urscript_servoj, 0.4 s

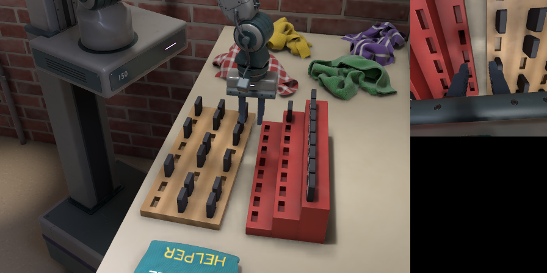R joints 11 39 12 112 -14 31 -103, 535 -12 134, 1 0 -100, -92 -40 -1, 30. Torso joints 574. Base. Camera 1021 -840 821, -48 63 -61, 81 59 -3
servoj([0.1876, 0.6736, 0.2012, 1.9485, -0.2414, 0.5349, -1.8020])
rq_move(185)
set_torso([0.574])
set_base([0.000, 0.000, 0.0000])

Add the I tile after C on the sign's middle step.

servoj([0.4170, 0.6888, 0.2069, 1.9835, -0.2735, 0.4922, -1.9729])
set_base([0.000, 0.000, -0.0001])
